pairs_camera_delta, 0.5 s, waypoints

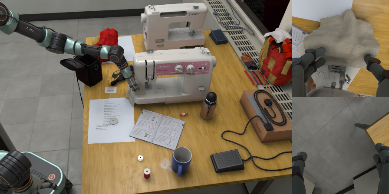R -350 347 855, -2 70 71, 46 -63 63, 126, tips 0 -75 146, 12 74 147, -12 74 147. L -63 -72 1524, 38 64 67, -18 -66 73, 76, tips 0 56 148, 12 -37 148, -12 -37 147. Camera 1984, 2 -70 -72

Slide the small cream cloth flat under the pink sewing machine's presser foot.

R: position x=+1 y=+2 z=-1 rotation rx=+0.1 ry=+0.0 rz=+0.0 | L: position x=+2 y=+6 z=-1 rotation rx=+1.4 ry=-0.5 rz=-0.2 grip=+1 thumb thumb_x=+0 thumb_y=+2 thumb_z=-6 index index_x=+0 index_y=-3 index_z=-3 middle middle_x=+0 middle_y=+0 middle_z=+0
